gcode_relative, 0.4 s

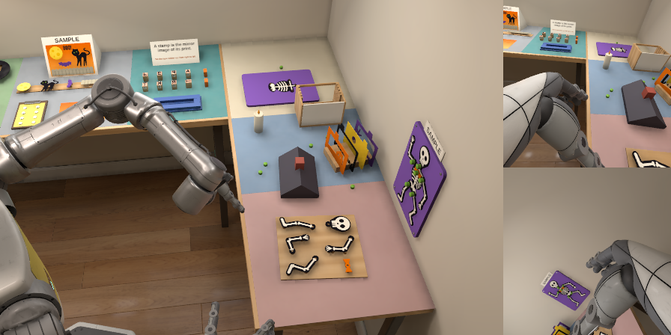R 434 -405 294, 84 54 3, 54 -84 0, 104, tips 9 -10 133, 25 112 135, 7 113 135, -11 113 131. L 657 -42 171, 58 -22 -78, -23 -97 10, 104, tips 9 10 133, 25 -112 135, 6 -113 135, -11 -113 131. Base. Camera 209 -761 1233, 38 54 -75, 82 -58 0

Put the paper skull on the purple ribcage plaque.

T2 G91 G1 X7.8 Y5.7 Z11.2 A4.1 B-3.3 C-0.6 S103.7
